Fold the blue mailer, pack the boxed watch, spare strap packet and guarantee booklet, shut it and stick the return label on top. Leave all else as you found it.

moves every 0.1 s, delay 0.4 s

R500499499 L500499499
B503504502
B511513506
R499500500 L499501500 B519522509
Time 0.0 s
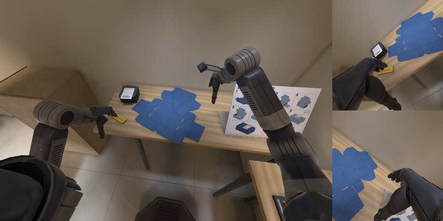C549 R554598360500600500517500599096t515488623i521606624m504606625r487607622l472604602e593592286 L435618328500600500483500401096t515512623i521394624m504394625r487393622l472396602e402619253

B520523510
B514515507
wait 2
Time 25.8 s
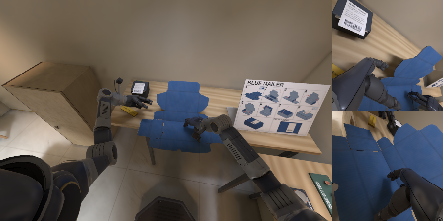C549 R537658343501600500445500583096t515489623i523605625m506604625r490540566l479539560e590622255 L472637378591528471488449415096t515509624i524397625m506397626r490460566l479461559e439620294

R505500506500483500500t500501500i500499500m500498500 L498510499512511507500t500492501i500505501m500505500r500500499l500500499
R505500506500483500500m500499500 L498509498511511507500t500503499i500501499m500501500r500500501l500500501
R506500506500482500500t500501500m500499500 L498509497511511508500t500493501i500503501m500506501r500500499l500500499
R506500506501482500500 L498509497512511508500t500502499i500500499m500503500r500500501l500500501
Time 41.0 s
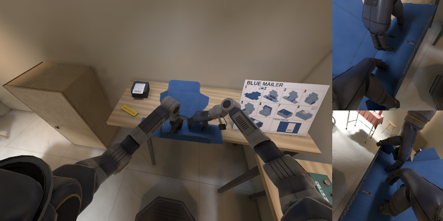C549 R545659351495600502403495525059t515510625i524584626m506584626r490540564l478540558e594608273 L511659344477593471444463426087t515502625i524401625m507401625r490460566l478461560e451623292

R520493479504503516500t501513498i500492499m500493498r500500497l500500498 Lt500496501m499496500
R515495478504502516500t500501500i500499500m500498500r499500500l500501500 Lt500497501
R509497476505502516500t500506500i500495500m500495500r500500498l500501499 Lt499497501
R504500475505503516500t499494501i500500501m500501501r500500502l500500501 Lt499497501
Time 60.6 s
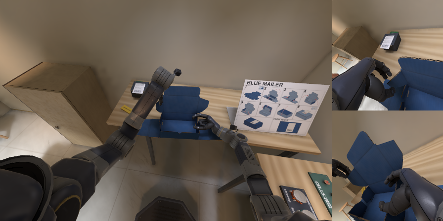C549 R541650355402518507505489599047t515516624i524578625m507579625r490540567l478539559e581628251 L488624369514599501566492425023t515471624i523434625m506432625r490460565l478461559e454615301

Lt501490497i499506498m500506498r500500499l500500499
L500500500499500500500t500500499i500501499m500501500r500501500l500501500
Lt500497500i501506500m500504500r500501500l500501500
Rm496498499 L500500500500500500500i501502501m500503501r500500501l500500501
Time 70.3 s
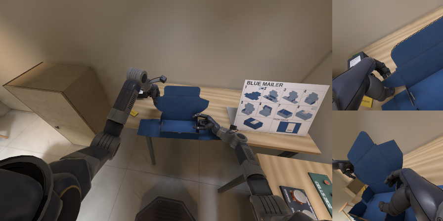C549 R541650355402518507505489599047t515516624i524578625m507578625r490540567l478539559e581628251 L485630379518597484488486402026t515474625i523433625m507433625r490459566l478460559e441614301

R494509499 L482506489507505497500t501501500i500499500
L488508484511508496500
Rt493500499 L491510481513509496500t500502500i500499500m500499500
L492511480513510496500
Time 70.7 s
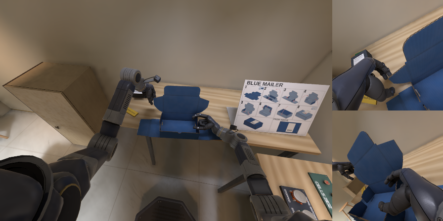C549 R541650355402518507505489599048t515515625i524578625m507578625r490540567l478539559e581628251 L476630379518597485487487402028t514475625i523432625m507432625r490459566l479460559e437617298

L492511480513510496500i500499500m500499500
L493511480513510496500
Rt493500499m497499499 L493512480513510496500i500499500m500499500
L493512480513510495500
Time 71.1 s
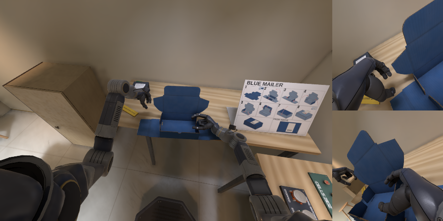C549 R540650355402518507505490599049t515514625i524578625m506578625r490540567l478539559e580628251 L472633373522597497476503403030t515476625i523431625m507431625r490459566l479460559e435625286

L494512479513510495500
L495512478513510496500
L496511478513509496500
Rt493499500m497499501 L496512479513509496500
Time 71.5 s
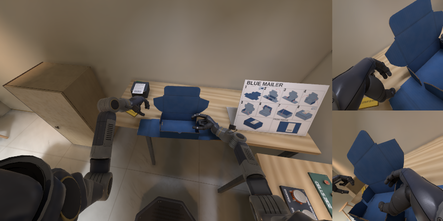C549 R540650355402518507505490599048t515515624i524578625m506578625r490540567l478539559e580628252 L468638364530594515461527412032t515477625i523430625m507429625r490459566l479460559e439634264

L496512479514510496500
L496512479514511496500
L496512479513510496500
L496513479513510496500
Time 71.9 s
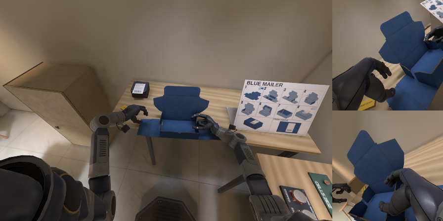C549 R540650355402518507505490599048t515515624i524578625m506578625r490540567l478539559e580628252 L466643355540587529452547426033t515477625i524429625m507429625r490459566l479460559e446636251

L496514479513510496500
Rt493501499 L497518483513510496500
L498521488512510496500
L498520493510508497500
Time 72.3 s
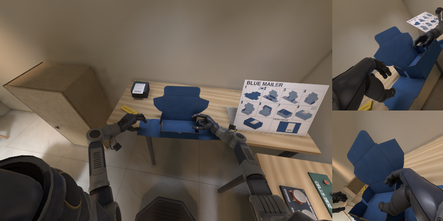C549 R540650355402518507505489599049t515515625i524578625m506579626r490540567l478539559e580628252 L465647347549578539446562443033t515477625i524429625m507429625r490459566l479460559e451636245

L499516497507505498500
Rm497498499 L500509499
hold
L500500500
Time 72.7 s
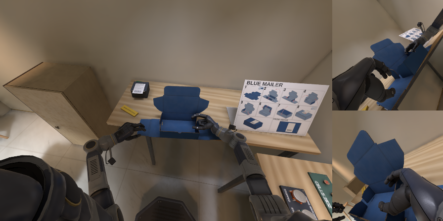C549 R540650355402518507505489599048t515515624i524578625m506579626r490540567l478539559e580628252 L464655339561565546444576467033t515477625i524429625m507429625r490459566l479460559e452636245

hold
hold
Rm497499501 L500501500
L500503499
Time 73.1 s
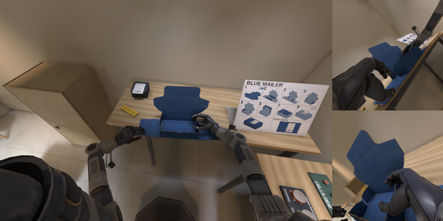C549 R540650355402518507505489599047t515516624i524578625m506578625r490540567l478539559e580628252 L464658339563562547444578472033t515477625i524429625m507429625r490459566l479460559e451637246

L500510500501500498500
L501516503502500497500
L501516505
L501515507
L502511509
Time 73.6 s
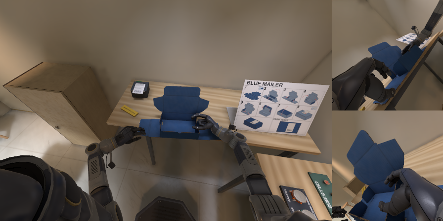C549 R540650355402518507505489599047t515516624i524578625m506578626r490540567l478539559e580628252 L464660339564561547445579473033t515477625i524429625m507429625r490459566l479460559e451637246

L502507511
Rt493499500 L501503513500500500500
Rm497499499 L501500514
L500495512
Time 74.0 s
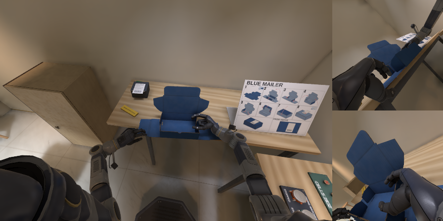C549 R540650355402518507505489599047t515516624i524578625m506578626r490540567l478539559e580628252 L465667342565559548446580474033t515477625i524429625m507429625r490459566l479460559e448637249

Rt493500499 L500488507
L501480503
Rt493501499 L502475500499500500500
L505472499498500500500
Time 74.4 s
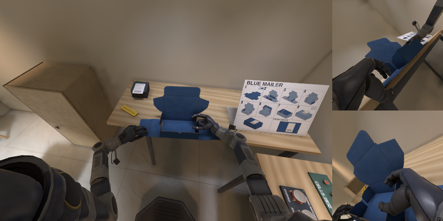C549 R540650355402518507505489599048t515515625i524578625m506578625r490540567l478539559e581628252 L465667347565559547446580474033t515477625i524429625m507429625r490459566l479460559e444636253

L508471499498500499500
L513471500498500499500t500500499
Rm498499501 L516471500498500499500t501499499
L520473499498500499500
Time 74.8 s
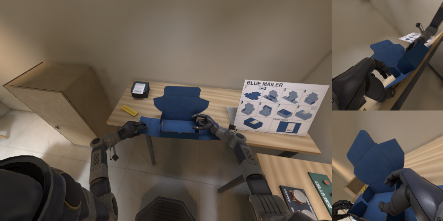C549 R540650355402518507505490599048t515515625i524578625m506578625r490540567l478539559e580628252 L466656348565560547446580473033t515477625i524429625m507429625r490459566l479460559e446636251

L523476499497501499500t502497499
L526479499497501499500t502497500
Rm497498500 L528482498498500498500
L530486497t501497500
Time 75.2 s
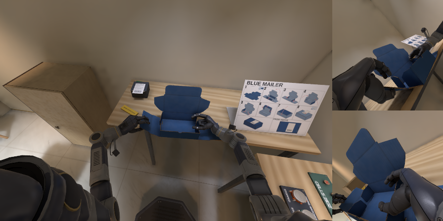C549 R540650355402518507505490599048t515516624i524578625m506579626r490540567l478539559e581628252 L473643347566561545447579470035t514479624i524429625m507429625r490459566l479460559e448637249

Rt494500499 L531490497
L531495497t501497500
Rm498498499 L528499498
L522501498
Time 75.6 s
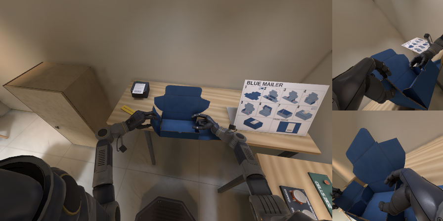C549 R540650355402518507505490599048t515516624i524578625m506579626r490540567l478539559e581628252 L485635347567561542448579467034t515478624i524429625m507429625r490459566l479460559e449637246

L516502498500500500500
Rt494498499 L509502499
Lt503498500
Lt503498500
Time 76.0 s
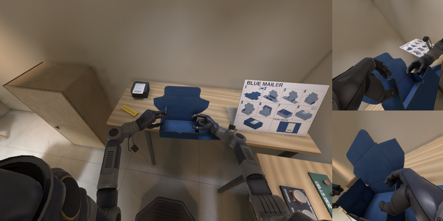C549 R540650355402518507505489599046t515517624i524578625m506578625r490540567l478539559e581628252 L497634346567561542448579468033t514478624i524429625m507429625r490459566l479460559e450636244

Rt493497500
L501502500499500500500
Rm497499501 L501502501497499500500t503499500
L501502502493498499500t503500500
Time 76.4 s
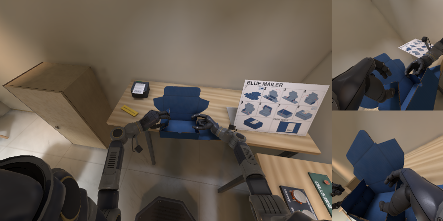C549 R540650355402518507505490599046t515517624i524578625m506578625r490540567l478539559e581628252 L499634345567561542448579468032t514476624i524429625m507429625r490459566l479460559e450636243

L502502503488497498500
Rm497499500 L503503504485497498500t502501500
Rt494498500 L503503504483496498500t502502500
L503503504482496499500
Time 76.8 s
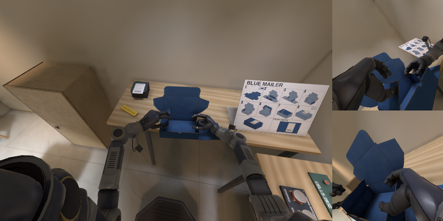C549 R540650355402518507505490599047t515515624i524578625m506578626r490540567l478539559e581628252 L499635346566563540449577462031t515475624i524429625m507429625r490459566l479460559e450636244

L503503503482496499500t502503500
L503504503482495498500t502503501
L502504504483495500500
Rt494499499 L503505504484495502500
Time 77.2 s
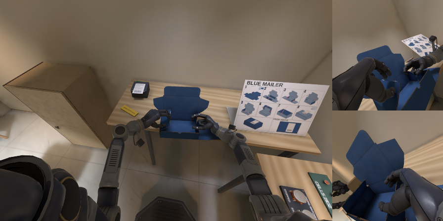C549 R540650355402518507505490599048t515515625i524578625m506578626r490540567l478539559e581628252 L500636347566569528453568444031t515475624i524429625m507429625r490459566l479460559e449636245

L504505503485494505500e491500513
Rm498500499 L504505502486493508500t501503500
L503505502487493510500
L505506502487494511500t499504500i500499500
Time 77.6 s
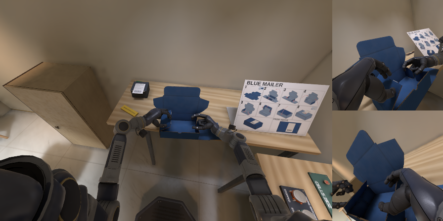C549 R540650355402518507505489599048t515515625i524578625m506578626r490540567l478539559e581628252 L501638348565575512458548423032t516476624i524429625m507429625r490459566l479460559e446636251

L505505503488494511500
L504505502490497511500t499505501i500499500m500499500
L502503501494504512500t499505501i500499500
L500502501497510512500t499505501i500498500m500498500
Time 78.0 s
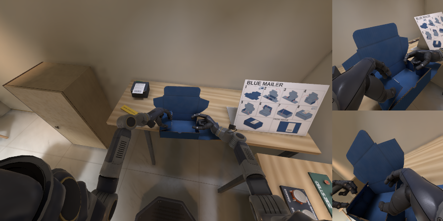C549 R540650355402518507505490599047t515516624i524578625m506578625r490540567l478539559e581628252 L502640349554584502461528412032t517476624i524429625m507429625r490459566l479460559e443636256

Rm497499501 L500502501499513512500t499500500m500498501
L500502501499514511500i500498500m499497501
L500502501499514511500m499497501
Rm497498500 L500502501499515511500t500501499i500498500m499495500
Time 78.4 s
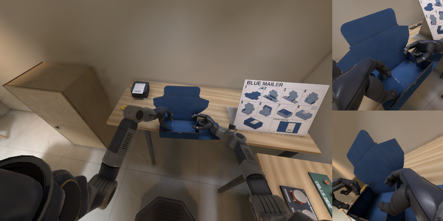C549 R540650355402518507505490599048t515516624i524578625m507579625r490540567l478539559e580628252 L502642349536593490454508411039t516482625i524428625m507428625r490459566l479460559e440633270

L500502501500515510500i500498500m500495500
L499502500501514509500t500503500i500497500m500494500
Rt494498499 L498502500501515507500t500503500i500497500m500493501
Rm497498500 L497501500502516505500t500504500i500496500m500492501
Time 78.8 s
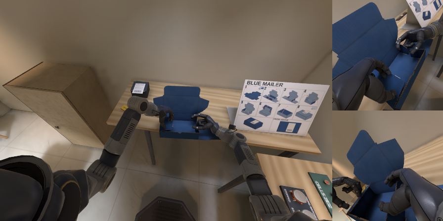C549 R540650355402518507505490599048t515516624i524578625m506579626r490540567l478539559e580628252 L501643349519597484438499422040t515481625i524426626m506426625r490459566l479460559e438629279

L497502500502515504500t500504500i500495500m500491501
L497502501503515503500t500504500m500491501
L497503501503515502500t500505500i500496500m500490500
L496504500503515501500i500497500m500491500
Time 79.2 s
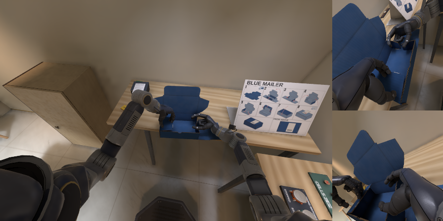C549 R540650355402518507505489599047t515516624i524578625m506579626r490540567l478539559e580628251 L500644350501599484420491441048t515484624i524422626m506421625r490459566l479460559e437624288

Rt494497500 L496505500504515498500t500504500i500497500m501491500
L497507500505514494500i500497500
Rm497498499 L498509500505513492500m501495501
L498510500505512493500t500499500i500501500m500501501
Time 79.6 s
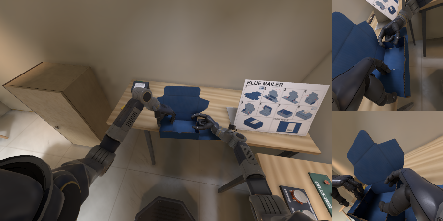C549 R540650355402518507505489599047t515516624i524578625m506578626r490540567l478539559e580628251 L498645350494599489409490460060t515490624i524417626m506413625r490459566l479460559e436622290

L500511500504512495500m500504501
L501512500503511499500t500496500i500505500m500509500
L502512499501510504500m500505500
L501511499500509508500t500495500i500505500m500505500
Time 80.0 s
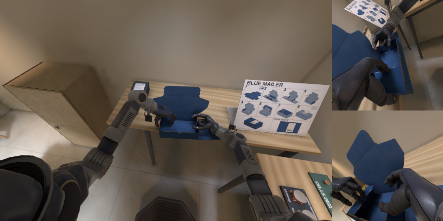C549 R540650355402518507505489599048t515515624i524578625m506578625r490540567l478539559e581628251 L497648351503600498402502480065t515492624i524414626m506409625r490459566l479460559e434624287

Rt494499500m498499501 L500510499499507511500m500505500e500489516
Rm498500501 L499509498497506514500t500496500i500505500
L498508499497505513500t500501500m500505500
Rt494500499 L498507499498504511500t501495500m500503500
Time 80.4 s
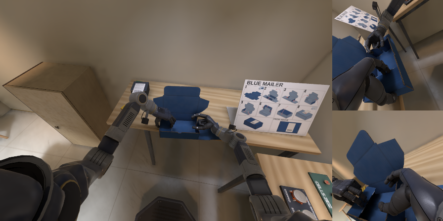C549 R540650355402518507505489599048t515515624i524578625m506577625r490540567l478539559e580628251 L497653351499600500400499496056t515488624i524419626m506415625r490459566l479460559e435622290

L497506499499503510500t501494500r500500499l500500499
Rt493500499 L496505499499502508500t501492499i500504499m500503499r500500498l500500498
Rt493500499 L496504500499501506500t500494499i500505499m500504499
L496504500498500505500t500495499i500505499r500500498
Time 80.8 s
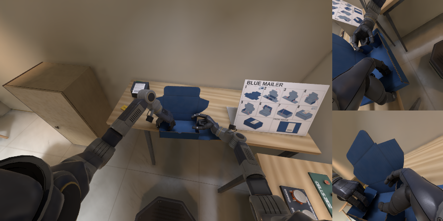C549 R540650355402518507505490599049t515514625i524578625m506578626r490540567l478539559e580628251 L496656350482598498402482503050t515486624i523423626m506419625r490459566l479460559e435618295

L497503500499500504500i500504500m500503500l500500499
L497502500500500503500t500497500i500504500m500503500
Rm497499499 L498502500i500504500
L499502500501501501500t500498500i500505500m500503500
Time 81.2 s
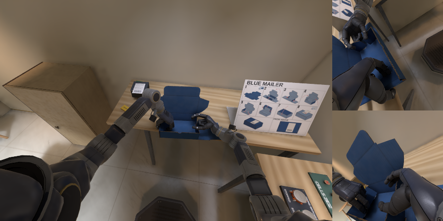C549 R540650355402518507505490599048t516515624i524578625m506578626r490540567l478539559e580628251 L494658350470595496405470506038t516477623i523426625m506423624r490459564l479460557e437616299

Rt492499499 L499501500502501501500t500498500i500505500m500503500
Rm497499500 L499501500502501500500t500497500
L499501500502501500500t500497500i500505499m500502500
L499501500t500497500i500505499m500502500
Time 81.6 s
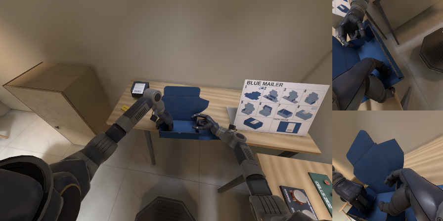C549 R540650355402518507505490599047t516516624i524578625m506578625r490540567l478539559e580628251 L493659350467594496406467506033t516475623i523428625m506425624r490460563l479460557e437615300

L499501500502500500500i500505499m500503500
L499501499502501500500t500497499
Rt492499500m497499501 L498501499502501499500i499505499m500502500
L498500500501500497500t500497500i499505500m500502500
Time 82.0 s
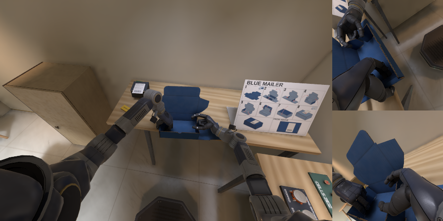C549 R540650355402518507505490599047t515516624i524578625m506578625r490540567l478539559e580628251 L493659350466594499406466507027t516472623i524430625m506429624r490460563l479460557e437616299

L497499500500500490500t500497500i499506500
L496498500499500485500i500506499m500502499r500500499
L496498500499500487500t500495499i500507499m500503500
Rt492500499 L495498501499500491500t500493498i499507498m500504499r500500499l500500499
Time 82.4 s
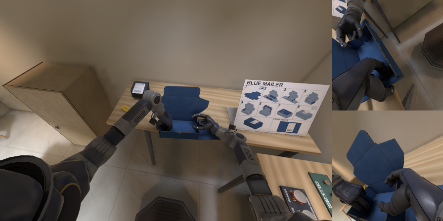C549 R540650355402518507505490599048t515515624i524578625m506578626r490540567l478539559e580628251 L492660350468595502405468506023t516470623i524432625m506431625r490460563l479460557e436617297

Lt501491498
L497501501500499498500t501490497i499507498m500504499
Rm497498499 Lt501489497r500501499
Lt501488496i499507498m500503499
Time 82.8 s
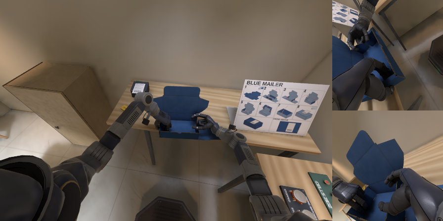C549 R540650355402518507505489599048t515515625i524578625m506579626r490540567l478539559e580628251 L492659350486599501401486507019t516469623i524435626m506434624r490459562l479460556e433620292

Lt501487496i499507498m500503499r500501499l501500499
Lt501486495i499508498m500504499
Rm498499500 Lt501486495m500504499
Lt501485495i499508498m500504499l500499499
